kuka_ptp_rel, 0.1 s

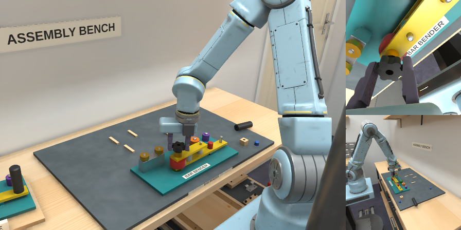R joints 38 28 46 135 -49 37 -112, 409 -4 104, 0 0 -100, -62 -79 0, 38. Torso joints 497. Base. Camera -161 614 622, 64 -63 -44, -68 -73 5

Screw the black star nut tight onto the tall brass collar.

PTP_REL {A1 -2.61, A2 -1.01, A3 -2.73, A4 0.37, A5 2.68, A6 -1.25, A7 10.14}
GRIP(26.4)
